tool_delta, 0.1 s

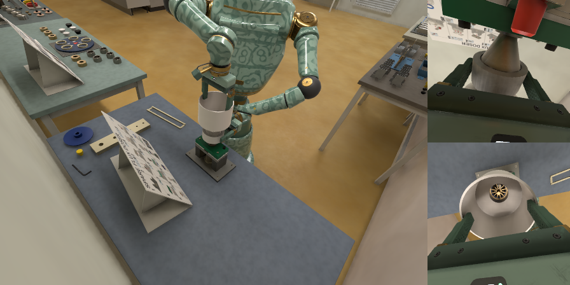R 41 449 626, 0 100 0, -73 0 69, 104. L 43 604 628, -70 0 -71, 71 1 -70, 91. Base. Camera 792, 5 73 69, 100 -7 0

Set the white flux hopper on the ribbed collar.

R500501500500500550506 L500500500500500500490 B500500500
